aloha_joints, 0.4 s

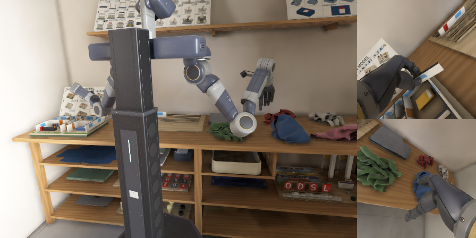R joints 94 47 -43 110 61 -103 -15, 352 -461 223, 0 0 -100, 100 0 0, 96, tips 15 -12 123, 21 106 124, 4 106 125, -13 107 122, -28 104 102. L joints 78 48 0 59 48 -91 -69, 342 680 128, 22 1 -97, -97 -2 -22, 1, tips 15 -38 124, 24 -54 125, 7 -54 125, -10 -43 56, -22 -42 51. Torso joints 556. Base. Camera -865 -563 477, 87 42 -26, 43 -90 -3
[1.359, 0.834, 0.001, 1.026, 0.838, -1.580, -1.205, 0.01, 0.015, -0.038, 0.124, 0.024, -0.054, 0.125, 0.007, -0.054, 0.125, -0.010, -0.043, 0.056, -0.022, -0.042, 0.051, 1.634, 0.813, -0.746, 1.927, 1.063, -1.791, -0.268, 1.00, 0.015, -0.012, 0.123, 0.021, 0.106, 0.124, 0.004, 0.106, 0.125, -0.013, 0.107, 0.122, -0.028, 0.104, 0.102, 0.556, 0.000, 0.000, 0.000]

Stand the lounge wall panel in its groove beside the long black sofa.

[1.356, 0.831, 0.000, 1.036, 0.837, -1.580, -1.199, 0.00, 0.017, -0.056, 0.116, 0.022, -0.045, 0.121, 0.006, -0.045, 0.121, -0.010, -0.043, 0.056, -0.022, -0.042, 0.051, 1.632, 0.814, -0.748, 1.918, 1.061, -1.785, -0.273, 1.00, 0.015, -0.012, 0.123, 0.021, 0.106, 0.124, 0.004, 0.106, 0.125, -0.013, 0.107, 0.122, -0.028, 0.104, 0.102, 0.556, -0.065, 0.087, 0.178]
